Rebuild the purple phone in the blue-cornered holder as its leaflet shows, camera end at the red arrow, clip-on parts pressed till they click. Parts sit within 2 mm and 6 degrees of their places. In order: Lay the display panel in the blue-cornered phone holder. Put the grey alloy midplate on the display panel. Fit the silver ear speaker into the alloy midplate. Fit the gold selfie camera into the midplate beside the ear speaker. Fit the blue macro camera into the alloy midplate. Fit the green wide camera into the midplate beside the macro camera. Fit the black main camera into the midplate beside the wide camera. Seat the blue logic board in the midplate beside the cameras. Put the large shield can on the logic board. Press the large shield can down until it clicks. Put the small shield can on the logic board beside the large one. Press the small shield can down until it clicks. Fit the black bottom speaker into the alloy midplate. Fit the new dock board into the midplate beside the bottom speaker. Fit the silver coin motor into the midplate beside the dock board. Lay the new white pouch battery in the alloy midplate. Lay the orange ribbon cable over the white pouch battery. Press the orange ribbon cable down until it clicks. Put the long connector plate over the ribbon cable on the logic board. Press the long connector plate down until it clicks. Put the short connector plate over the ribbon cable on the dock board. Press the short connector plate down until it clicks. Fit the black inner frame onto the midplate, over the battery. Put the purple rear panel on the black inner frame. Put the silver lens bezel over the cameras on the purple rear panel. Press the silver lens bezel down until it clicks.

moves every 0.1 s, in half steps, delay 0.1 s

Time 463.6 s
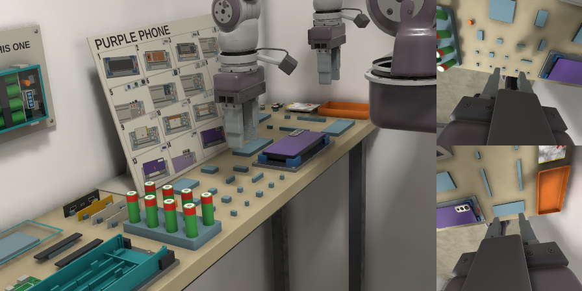C519 R560573570500600500555500583040e587457543 L504580481500600500555500583040e524456466

done
